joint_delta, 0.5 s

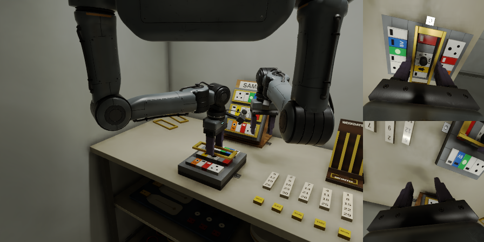R joints -17 -2 1 118 -9 -101 7, 331 -231 133, 0 0 -100, 0 100 0, 55. L joints -2 5 -55 100 0 -94 116, 255 -50 87, 1 0 -100, -87 49 -1, 58. Torso joints 595. Base. Camera -560 -12 500, 93 10 -35, 10 -99 -1

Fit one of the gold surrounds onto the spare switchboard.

R501500500500500500500500 L452569478615448465580490 B500500500
